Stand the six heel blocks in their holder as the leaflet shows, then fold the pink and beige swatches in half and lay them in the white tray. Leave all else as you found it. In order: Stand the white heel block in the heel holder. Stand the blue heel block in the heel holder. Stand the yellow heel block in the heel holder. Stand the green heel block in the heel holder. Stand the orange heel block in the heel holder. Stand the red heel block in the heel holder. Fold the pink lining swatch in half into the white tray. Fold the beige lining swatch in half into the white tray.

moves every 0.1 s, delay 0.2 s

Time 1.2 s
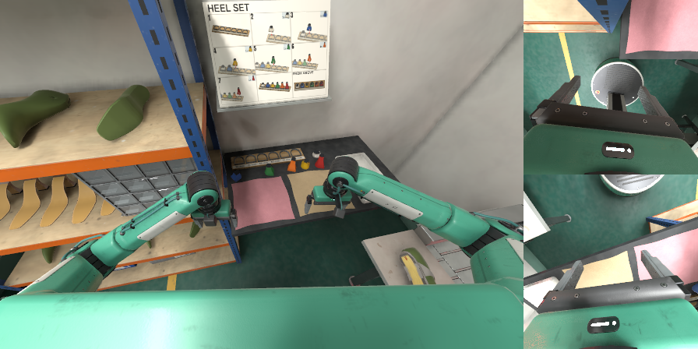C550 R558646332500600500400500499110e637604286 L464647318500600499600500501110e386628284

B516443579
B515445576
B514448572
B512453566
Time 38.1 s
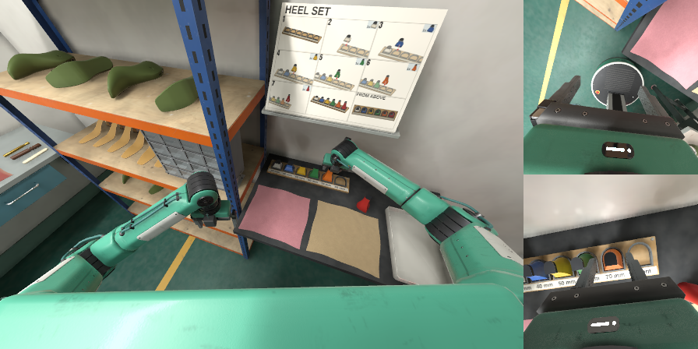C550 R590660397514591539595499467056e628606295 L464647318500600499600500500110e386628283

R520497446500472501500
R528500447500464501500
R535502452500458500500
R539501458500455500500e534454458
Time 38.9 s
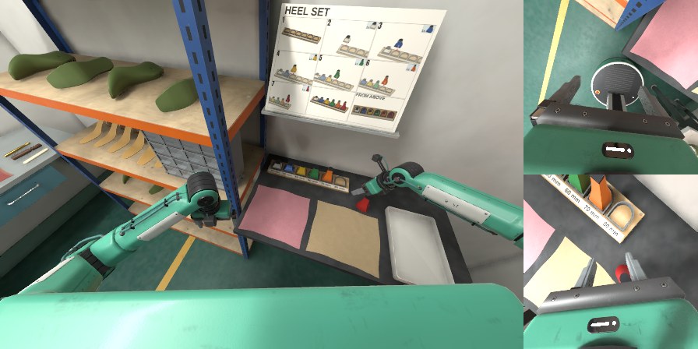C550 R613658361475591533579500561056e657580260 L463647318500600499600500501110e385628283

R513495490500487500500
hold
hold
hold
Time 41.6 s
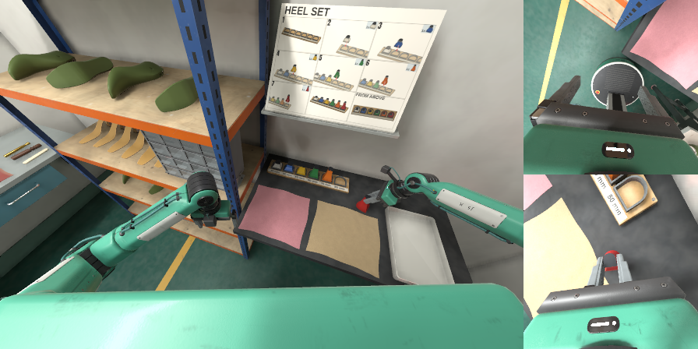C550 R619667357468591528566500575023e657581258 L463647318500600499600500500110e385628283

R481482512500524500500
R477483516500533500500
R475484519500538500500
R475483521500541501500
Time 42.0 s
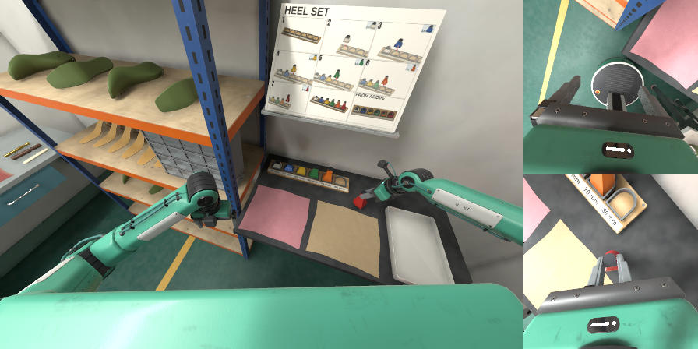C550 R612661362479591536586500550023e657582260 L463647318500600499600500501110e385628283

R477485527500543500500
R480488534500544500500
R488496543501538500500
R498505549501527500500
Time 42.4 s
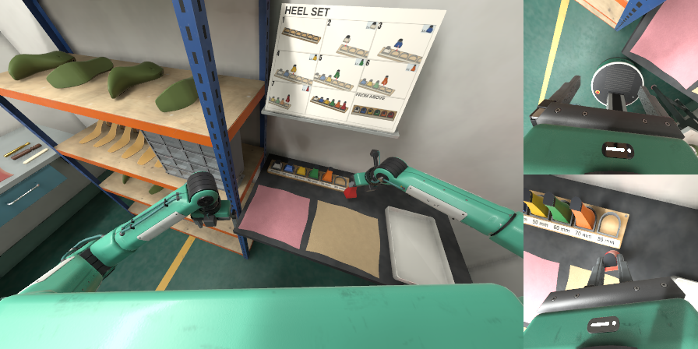C550 R603656374503591542600500492023e649593272 L463647318500600499600500501110e385628283

R505510543500515500500
R507510531500506500500
R506506517
R503502506
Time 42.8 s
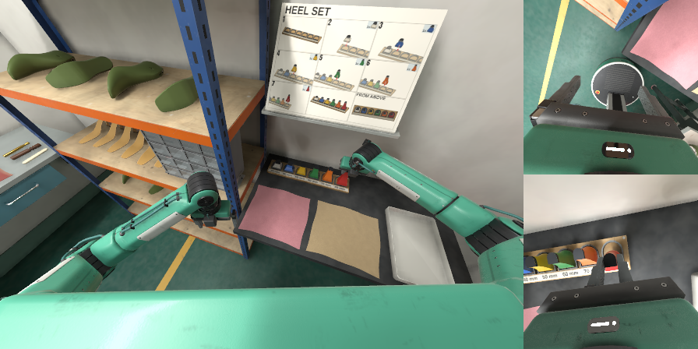C550 R604659391514591540594500466023e638601286 L463647318500600499600500500110e385628283

hold
hold
R500500499
R500504500
R499509500
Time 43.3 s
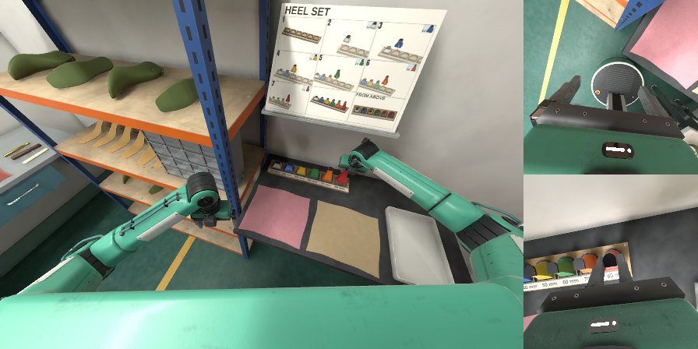C550 R605660393514590540594501466023e637602287 L463647318500600499600500500110e385628283

R499510499501500499500
R499509499
hold
R500501498
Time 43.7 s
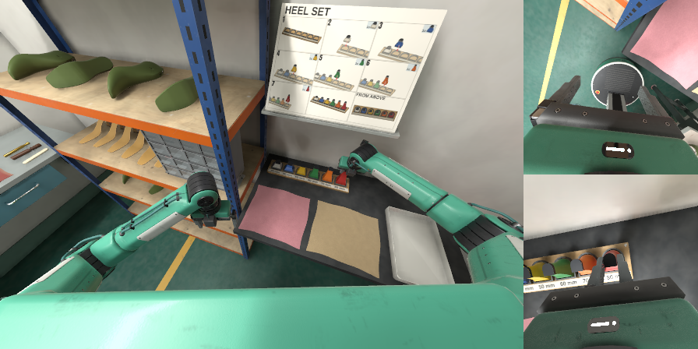C550 R605664394515590541594500466023e636603287 L463647318500600499600500501110e385628283

hold
hold
R500499499500500500500
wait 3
R499499499500500500540 L499499499500500500460
R499499499500500500540 L499499499500500500460
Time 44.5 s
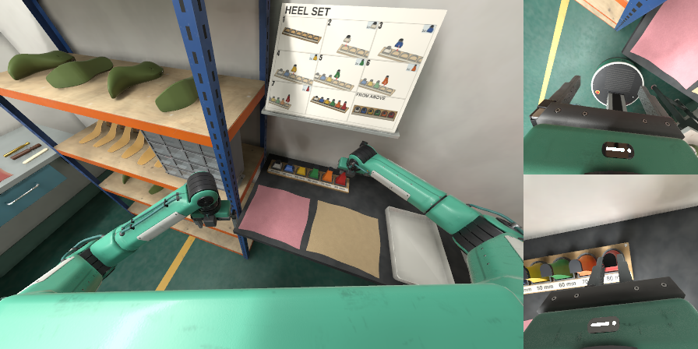C550 R605664394515590541594500466023e636603287 L463647318500600499600500501110e385628283

R499499499500500500540 L500499499500500500460
R500499499500500500520 L500500499500500500479
hold
hold
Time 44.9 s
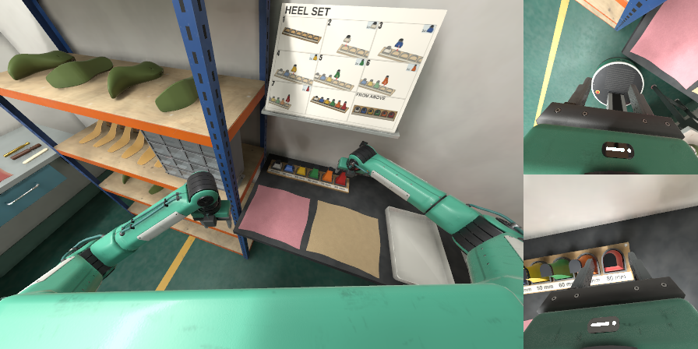C550 R605664394515590541594500466066e636603287 L464647318500600499600500500066e385628283

R499494499 L501500499
R499484499 L507502500500502500500e500494510
R493479497499500500500 L515505501501504500500e502489517
R477485492496500501500 L521508502501505500500e507489521
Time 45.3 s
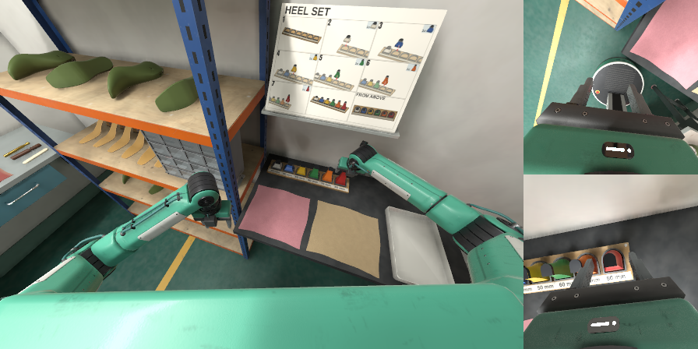C550 R605661394515590541594500466066e637603287 L465648318500600499600500499066e386627284

R461494488494500502500 L526510503500505500500e511490524
R452502485492500503500 L528511504500506499500e513488527
R450506485492500503500 L529511504500507499500e514484529
R450508484492500503500 L529511503500507500500e515482530
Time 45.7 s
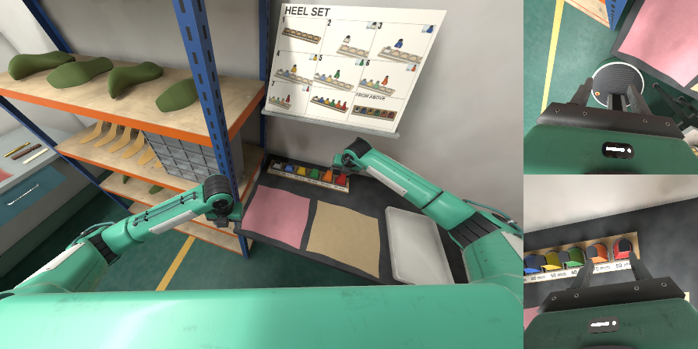C550 R592659390512593534594500466066e633604291 L475652319500600499600500492066e390623294

R450507484492500503500 L529511502500507500500e519485528
R450507483492500502500 L530511503501506500500e523495520
R450507484492500502500 L530511503501506499500e526503513
R450507484492500503500 L529511503500507499500
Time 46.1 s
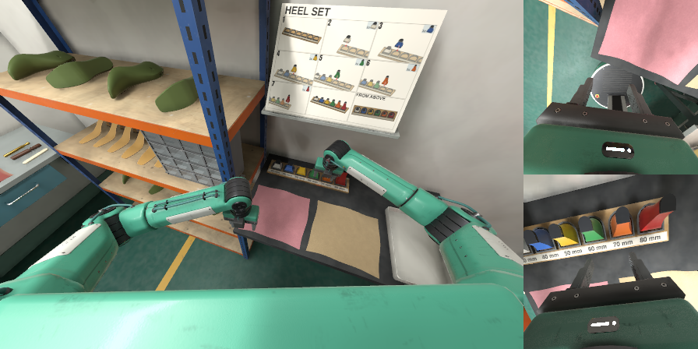C550 R570662383508597523594500466066e623609298 L488657321499600500598501482066e398617305

R450508484492501503500 L528512503500507500500
R449508484492501503500 L529512503500507500500
R450507485492500503500 L528513502500506500500
R450507487492500503500 L524513502501505499500
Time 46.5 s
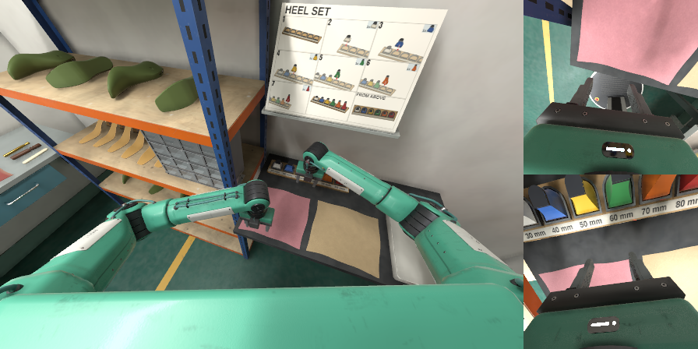C550 R549666377504599511594500465066e611614304 L501663322500600499596500472066e410619309

R454507490493500502500 L518513501501505499500
R465506496495500501500 L510511499
R478504501497500501500 L504508499500502500500
R490501502
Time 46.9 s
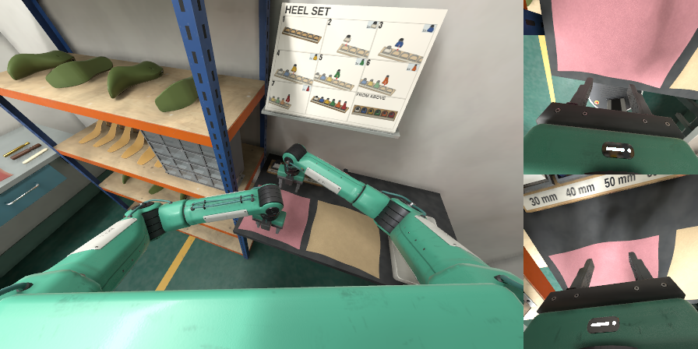C550 R531669374501600501594499465066e597617309 L509668323500600500594500466066e417621310

hold
hold
hold
hold
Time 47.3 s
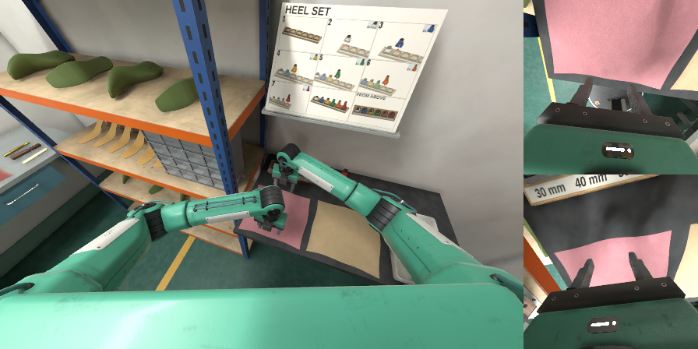C550 R528670375501600500594499465066e595617310 L509669323500600500594500465066e418622309

hold
L499499498
R501499499
hold
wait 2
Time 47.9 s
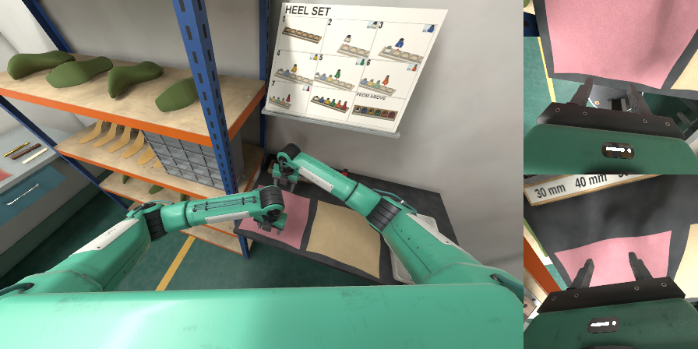C550 R529670375500600500594500465066e595617310 L509669322500600500594500465066e417622309

R499511502 L500511501
R499522504 L500523502
R500525504 L500528502500499500500
R500521503 L500524501
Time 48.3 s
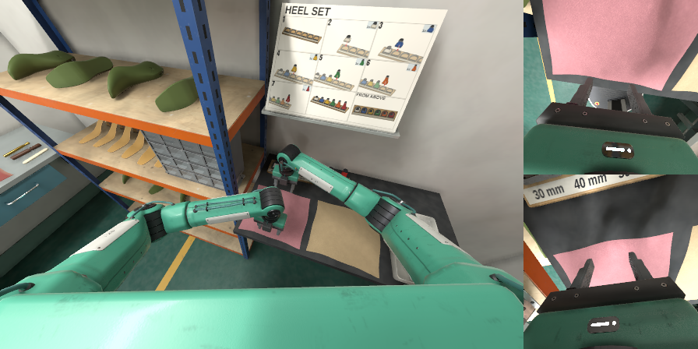C550 R529675376500600500594499465066e594618310 L509674323500600500594500465066e418623308

R500517501 L500518500
R500512499 L500512499
R500506499 L500506499e500499501
L499503499
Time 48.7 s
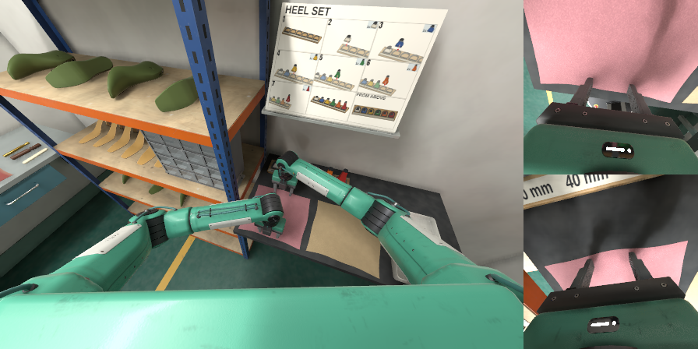C550 R529682377500600500594500465066e592620309 L509682324500600500594500466066e418626306

hold
hold
R500504499500500500490 L499503499500500501490
R500504499500500500490 L499503499500500501490
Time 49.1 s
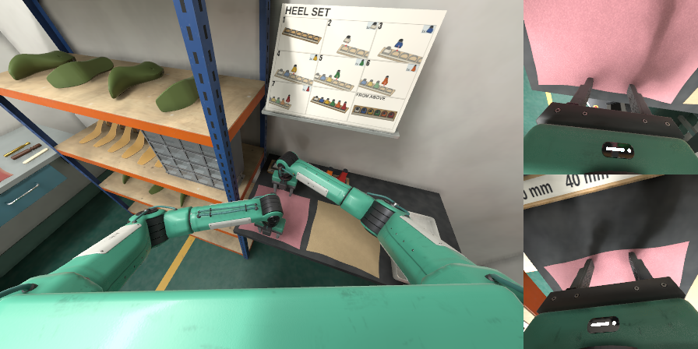C550 R529682377500600500594500465066e592620310 L509682324501600500594499466065e418625307

R500504498500500500490 L499503499500500500490
R500504498500500500490 L498503500500500501490
R499504498500500500490 L498503500500500501490
R499504498500500500490 L498503500500500501490
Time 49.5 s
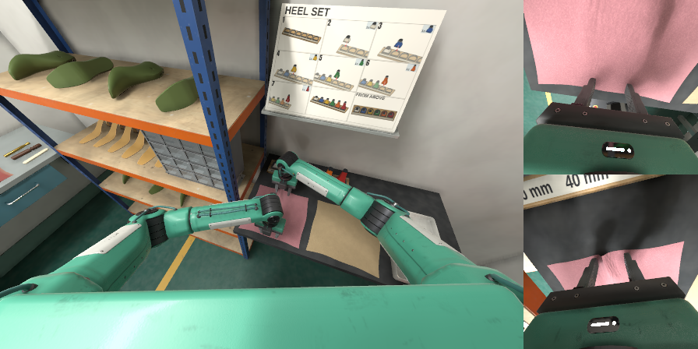C550 R529682378500600500594500465049e592620310 L510682324501600500594499466055e418625307

R500504498499500500490 L497503500501500500490
R500504498499500501490 L498503500501500500490
R500504499500500500490 L498503500500500501490
R500504499500500500490 L498503499500500501490
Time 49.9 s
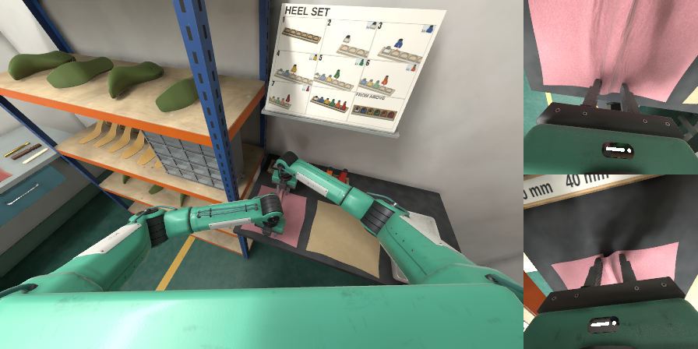C550 R529682378500600500594500465031e592620310 L510682324501600501594499465037e418625307

R499504499500500500490 L498503499500500501490
R499504498500500500490 L498503499500500501490
R499504498500500500493 L498503500500500501490
R500504498500500500493 L497503500500500500491
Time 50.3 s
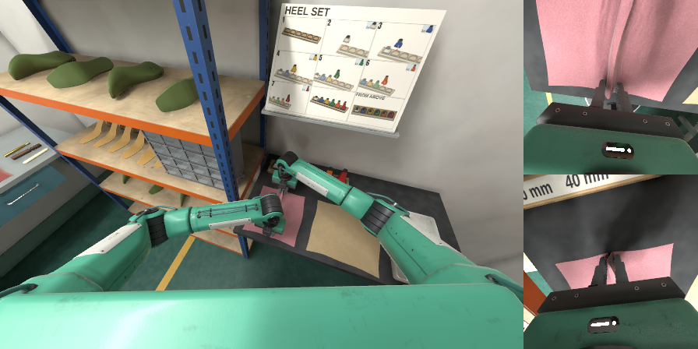C550 R529682378500600500594500465014e592620310 L510682324500600500594500465018e418625307

L497503500500500500494
L498503500500500501495
hold
hold
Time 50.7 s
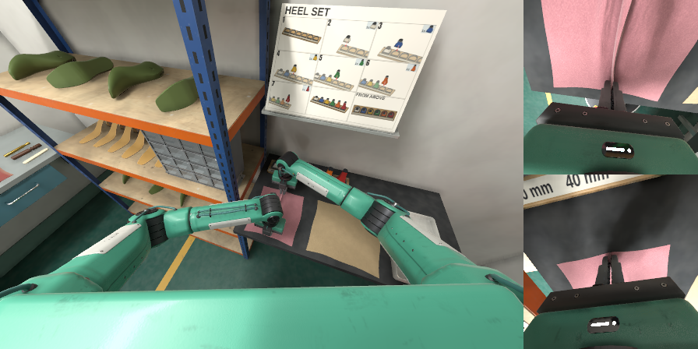C550 R529682378500600501594500465004e592620310 L510682324501600500594500465003e418625307

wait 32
R500496495 L499496496
R501484490 L500483491
R503469485500500500495 L503469486
R504459482 L504460482
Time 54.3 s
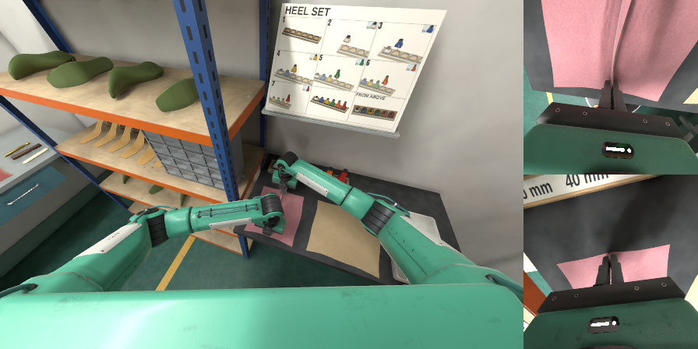C550 R529681376500600500594500465003e594620309 L509681323500600500594500465002e418625307

R504457480 L504457480
R504458480 L504457481e505489511
R505458481499499500500 L506459481500499500500e507476522
R507459481 L510460479500498500500e511463531
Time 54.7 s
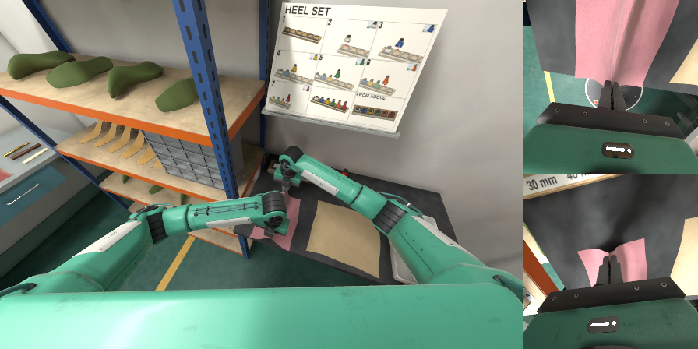C550 R530665369500600501594500465002e601616308 L511665316500600501594500465002e420622310

R513463481499497500500e521482502 L520463478500496500500e522458534
R519469480500493500500e529477500 L533469476499494500500e537461530
R527477479500490500500e536472496 L546478474499491500500e552466524
R533486479499488500500e538475489 L557486474500487500500e562478513
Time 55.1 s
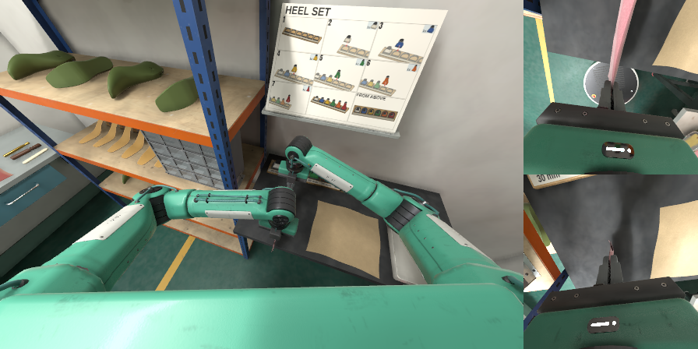C550 R535649361500600500595500469002e611609308 L517649307500600501595500469002e430606323

R536490480499486500500 L562491475500486500500e567494499
R536492480500485500500 L563492476500486499500e567502489
R532493482500487500500 L557493478500487499500e559502486
R525494484500490500500 L546494482500489499500
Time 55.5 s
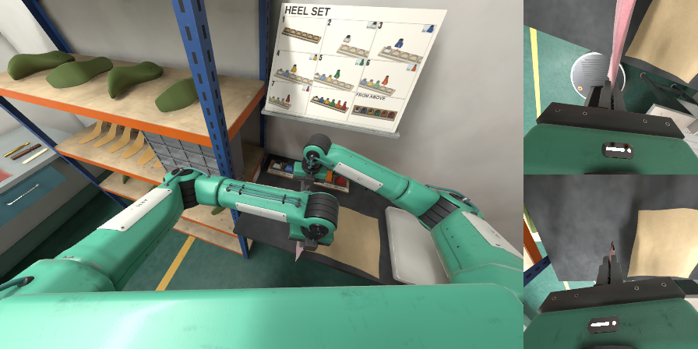C550 R548643352500600500599500487002e626601300 L541643297499600500599501487002e457601324

R515496489499493500500 L529496489500493499500
R506498495 L511498496
R500499499500499499500
L498500500
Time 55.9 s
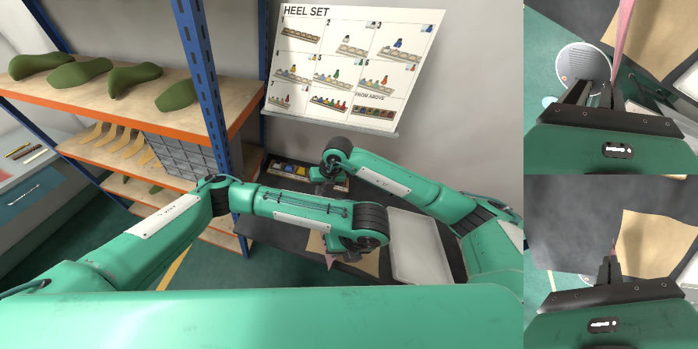C550 R557641347499600500600501500002e633598295 L558641291499600500600501500002e470601320

hold
hold
B502497494
L499499499 B505492482
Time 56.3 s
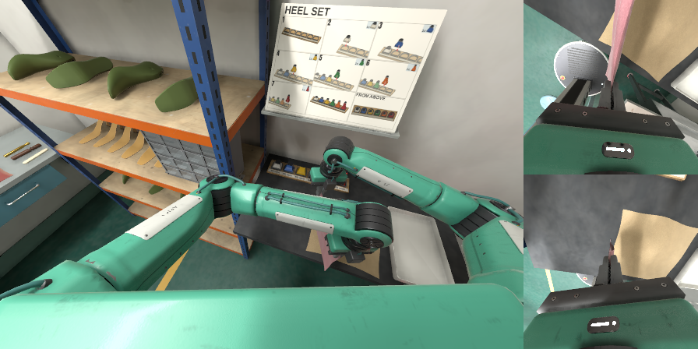C550 R558641347500600500600500500002e633598295 L558641291500600500600500500002e471601319

R500500500 B509486469
B513481458
B516476448
B517472438
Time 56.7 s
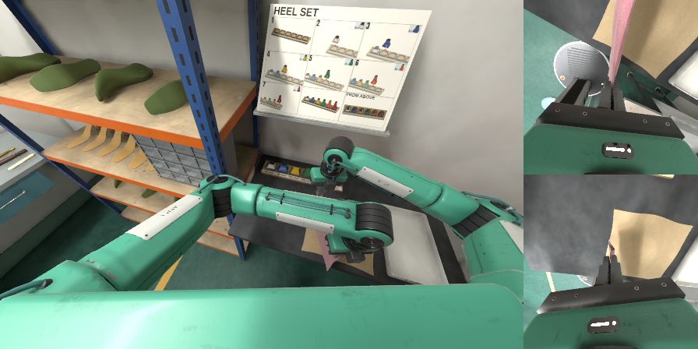C550 R558641347500600500600500500002e637598294 L559641291500600500600500500002e475601321

B519469430
B521466425
B521465422
B521464422
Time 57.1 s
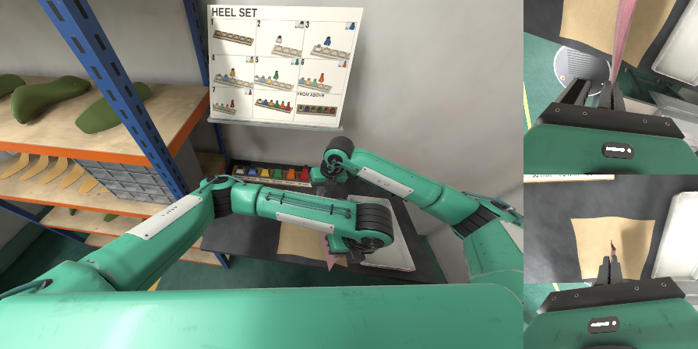C550 R558641347500600500600500500002e638598292 L558641291500600500600500500002e476601321

B521465423
B520467426
B518470433
B517473441
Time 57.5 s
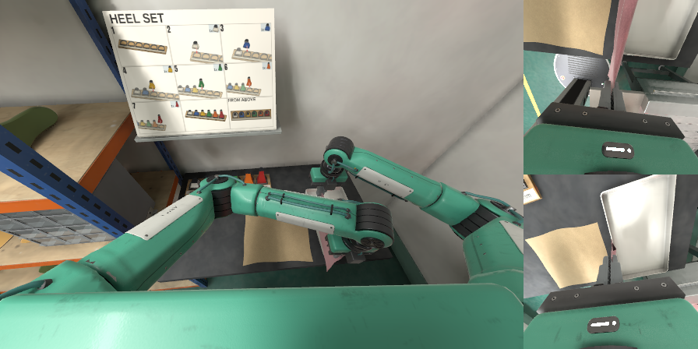C550 R558641347500600500600500500002e636598292 L558641290500600500600500500002e475601321

B515478450
B511483460
B507488473
B504494486
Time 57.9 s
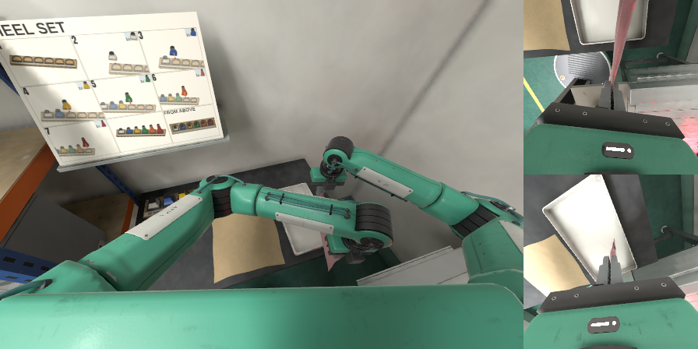C550 R557641347500600500600500500002e634598294 L557641291500600500600500500002e472601320

hold
hold
hold
hold
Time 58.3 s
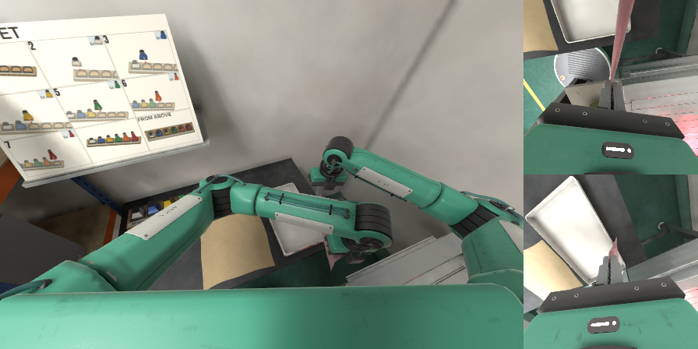C550 R557641347500600500600500500002e632598295 L557641291500600500600500500002e470601319

hold
hold
hold
hold
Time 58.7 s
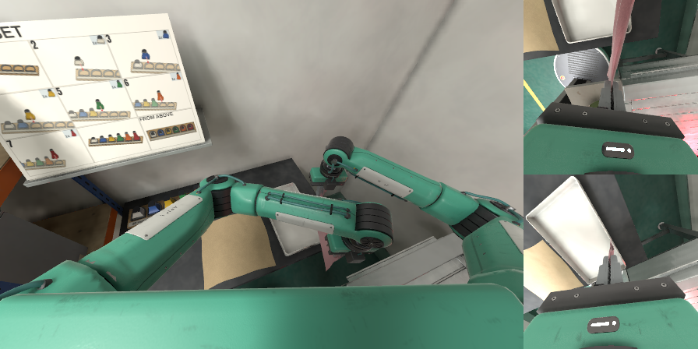C550 R558641347500600500600500500002e633598295 L558641291500600500600500500002e471601319

hold
hold
hold
hold
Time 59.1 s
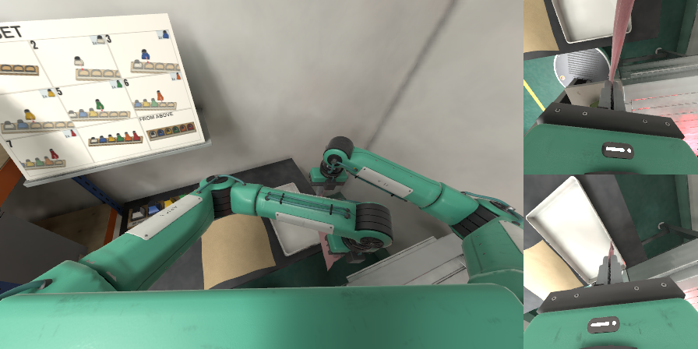C550 R558641347500600500600500500002e633598295 L558641291500600500600500500002e471601319

hold
hold
hold
hold
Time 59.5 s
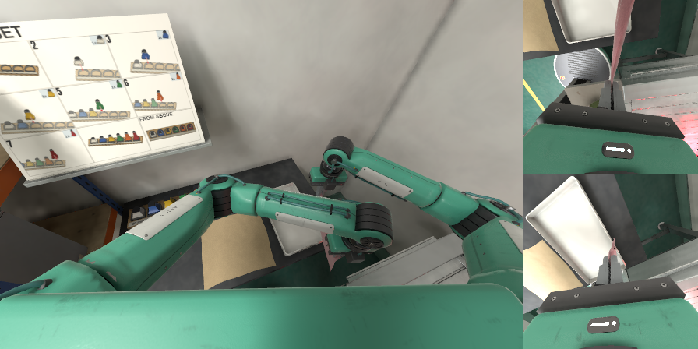C550 R558641347500600500600500500002e633598295 L558641291500600500600500500002e471601319

hold
hold
hold
hold
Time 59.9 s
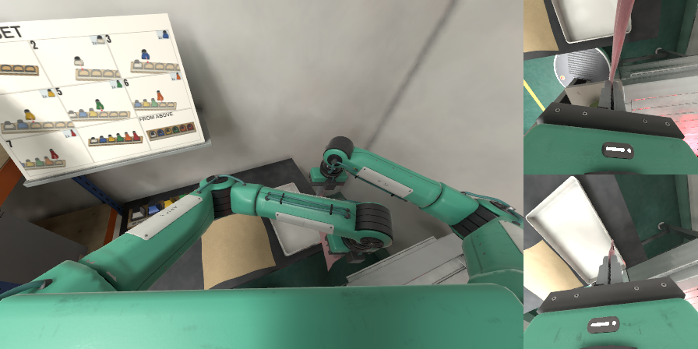C550 R558641347500600500600500500002e633598295 L558641291500600500600500500002e471601319

hold
hold
hold
hold
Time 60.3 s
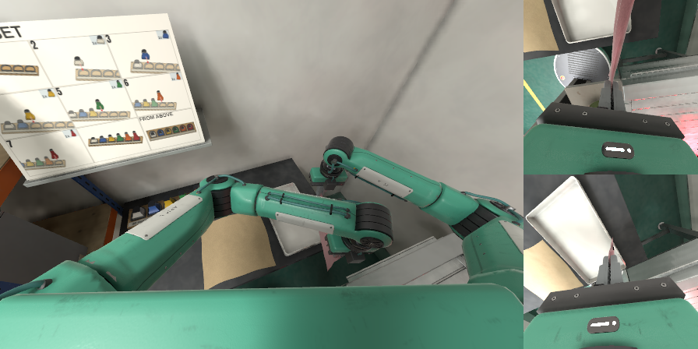C550 R558641347500600500600500500002e633598295 L558641291500600500600500500002e471601319

hold
R494500512500496500500 L501500512500496500500
R488502526500492500500 L503502527500492500500
R483503537500489500500 L504503540500489500500
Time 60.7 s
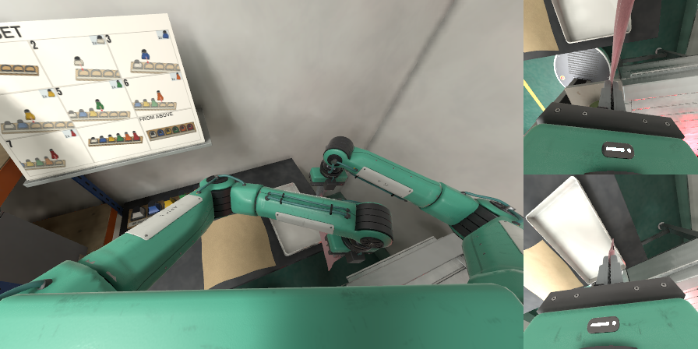C550 R557641347500600500600500501002e632598297 L558641291500600500600500501002e471601320

R480503543501488500500 L504503546500487499500
R479503544501487500500 L505504549500486499500
R479505541501487499500 L504505547501487499500e499493504
R479511534502488496500 L500511540502489496500
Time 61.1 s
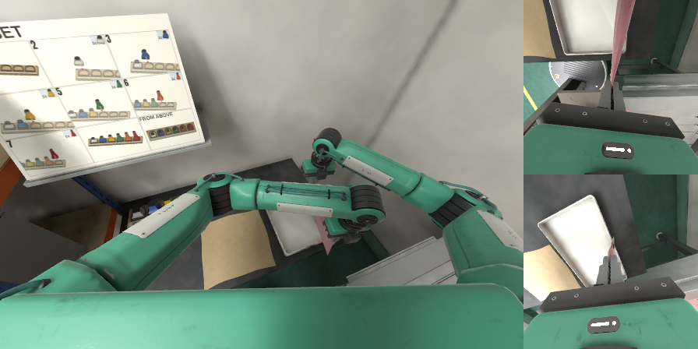C550 R551643364500600499599500517002e620598307 L560643308500600499598500518002e469600320

R478519525503490493500 L495518531503491493500
R478524512504494491500 L489525515503494490500
R481525500505498489500 L485526501504498489500
R482525493505499488500 L482525493505500488500
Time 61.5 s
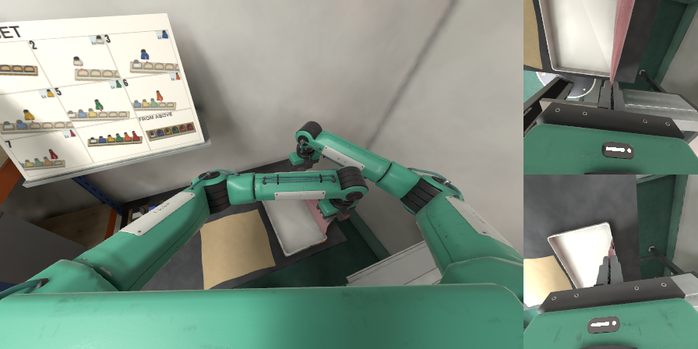C550 R542649377507600501594493533002e607599316 L560649324506600502594493533002e462603321

R481523491505500487500 L481523491506500487500
R479521491505500487500 L479521492505500487500e456520492
R478519492505500487500 L479519492505500487500e456518491
R479517492505500487500 L479518492505500487500
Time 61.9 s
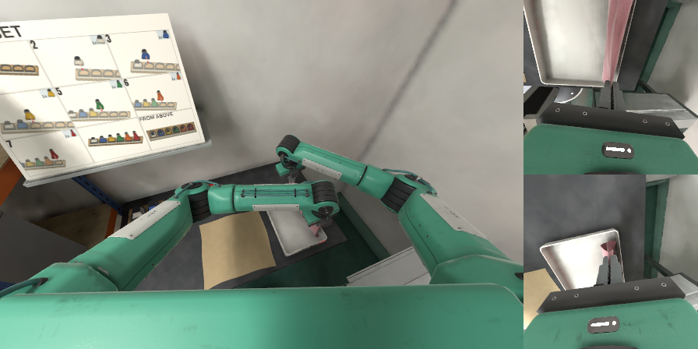C550 R535660375525597508591474532002e596603320 L553660322524597509591474532002e445613318

R479517491505500488500e467497512 L479518491504500487500
R479517491505500489500e466492513 L479517492504501488500
R480516492504500490500e465492512 L479518492504501490500
R482517492503500491500e467498507 L481518492503500492500
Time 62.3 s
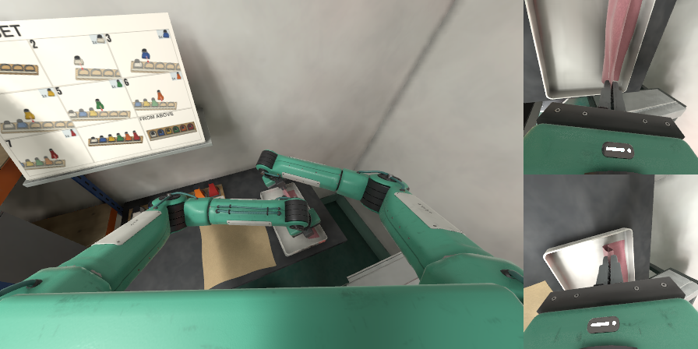C550 R526668372542590515585456530002e583602324 L545668319542590515584456530002e427621312

R484516493503500493500e469499505 L484517493502500493500
R486515494502500495500e473498503 L487516495502500495500
R489513495501500497500e479501501 L489514495502500496500
R494507496e488502500 L493508496
